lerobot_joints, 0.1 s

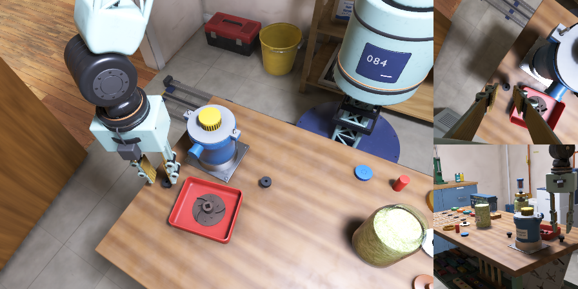R joints 26 50 96 0 34 -52, 776 -363 870, 0 0 -100, -45 89 0, 44. Torso joints 157. Camera 955 -18 1481, -43 -36 -83, -51 85 -11
{"j1.pos": 25.9, "j2.pos": 49.8, "j3.pos": 95.6, "j4.pos": -0.3, "j5.pos": 34.4, "j6.pos": -52.4, "grip.pos": 25, "t1.pos": 157.3}

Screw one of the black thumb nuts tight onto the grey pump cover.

{"j1.pos": 25.8, "j2.pos": 50.3, "j3.pos": 95.7, "j4.pos": -0.3, "j5.pos": 33.8, "j6.pos": -52.4, "grip.pos": 23, "t1.pos": 157.2}
